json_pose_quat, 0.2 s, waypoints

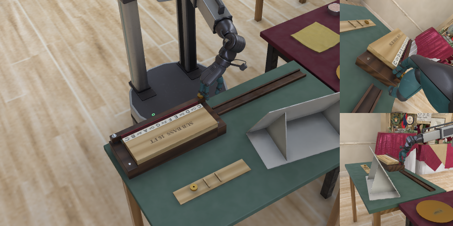R 672 -191 105, -1 0 -100, 1 -100 0, 34, tips 15 23 122, 24 73 123, 7 71 123, -9 31 78, -18 32 70. Base. Camera 1779 -904 1334, -64 30 -71, 48 87 -7
{"arm": {"position": [0.672, -0.191, 0.105], "rotation": [0.000, 1.000, 0.004, -0.004], "gripper": 0.034, "thumb": [0.015, 0.023, 0.122], "index": [0.024, 0.073, 0.123], "middle": [0.007, 0.071, 0.123], "ring": [-0.009, 0.031, 0.078], "little": [-0.018, 0.032, 0.070]}, "base": [0.000, 0.000, 0.000]}

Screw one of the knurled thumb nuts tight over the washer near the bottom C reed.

{"arm": {"position": [0.675, -0.197, 0.104], "rotation": [0.000, 1.000, 0.004, -0.003], "gripper": 0.038, "thumb": [0.014, 0.023, 0.122], "middle": [0.007, 0.079, 0.124], "little": [-0.018, 0.033, 0.070]}}
